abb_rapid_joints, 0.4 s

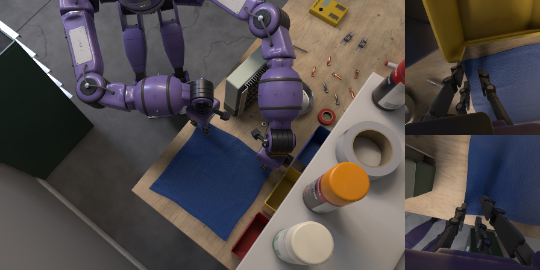R joints 110 21 -66 82 -99 97 36, 538 181 943, 0 0 -100, 73 -68 0, 26. L joints 127 67 -121 59 -56 71 -125, 715 381 945, 0 0 -100, 74 -67 0, 26. Torso joints 408. Camera 991 150 2139, -32 1 -95, 13 99 -3
T_ROB_R: MoveAbsJ [110.3,21.2,-65.8,81.9,-99.3,97.1,35.7], vmax, fine, tool0;
T_ROB_R: g_MoveTo 25.9;
T_ROB_L: MoveAbsJ [126.8,67.1,-121.1,58.5,-55.9,70.6,-124.8], vmax, fine, tool0;
T_ROB_L: g_MoveTo 26.4;
Set_torso [407.9];

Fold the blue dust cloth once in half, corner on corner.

T_ROB_R: MoveAbsJ [108.8,20.9,-67.0,81.5,-100.8,95.3,35.3], vmax, fine, tool0;
T_ROB_L: MoveAbsJ [124.4,66.5,-120.6,58.2,-56.1,68.5,-124.9], vmax, fine, tool0;
